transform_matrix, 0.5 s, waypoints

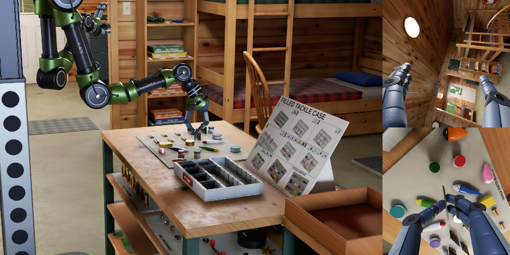R 568 -252 100, -4 3 -100, -87 50 5, 0, tips 0 -8 144, 12 6 146, -12 7 146. L 410 587 478, 64 71 29, 19 22 -96, 126, tips 0 75 145, 12 -74 147, -12 -74 147. Base. Camera -251 -2331 718, 35 90 -26, 93 -36 1
right matrix: -0.497 -0.867 -0.043 0.568 -0.868 0.496 0.033 -0.252 -0.008 0.054 -0.999 0.100; gripper: 0.000; thumb: 0.000 -0.008 0.144; index: 0.012 0.006 0.146; middle: -0.012 0.007 0.146
left matrix: 0.742 0.195 0.641 0.410 -0.670 0.218 0.709 0.587 -0.002 -0.956 0.293 0.478; gripper: 0.126; thumb: 0.000 0.075 0.145; index: 0.012 -0.074 0.147; middle: -0.012 -0.074 0.147
base: 0.000 0.000 0.000

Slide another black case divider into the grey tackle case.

right matrix: -0.924 -0.381 -0.015 0.540 -0.381 0.923 0.044 -0.478 -0.003 0.046 -0.999 0.099; thumb: 0.000 0.010 0.135; index: 0.012 -0.011 0.139; middle: -0.012 -0.008 0.139
left matrix: 0.743 0.194 0.641 0.411 -0.670 0.218 0.710 0.587 -0.002 -0.957 0.291 0.478
